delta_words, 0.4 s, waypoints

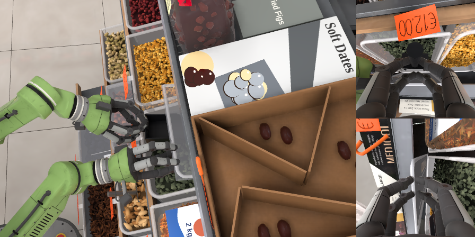R 53 848 378, 97 -20 16, 20 98 4, 0, tips 18 -10 145, 18 6 143, -18 7 144, -18 -9 145. L -32 890 480, 84 54 5, -3 -4 100, 11, tips 18 11 146, 18 -15 146, -18 -3 146, -18 6 146. Camera 2070, 7 87 49, 100 -8 0

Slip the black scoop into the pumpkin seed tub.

R up 1 tipaway 0t500508496i500488494m500495498r500512494 L right 72 down 34 away 13 tipleft 1 close 11t500475485i500537477m500536473r500465475
